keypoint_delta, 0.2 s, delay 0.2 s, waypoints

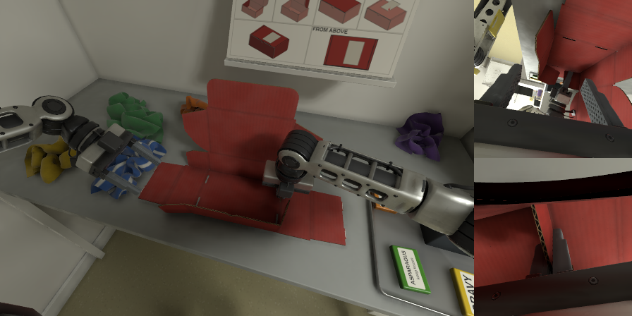R 123 495 307, 3 99 15, 97 0 -24, 3. L -212 391 293, 74 64 -22, 24 5 97, 79. Base. Head 9 49. Camera 1358, 0 75 66, 100 0 0

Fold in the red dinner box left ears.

R503511506502502491494502493 L541570491499500498497500498 B500500500 E500500
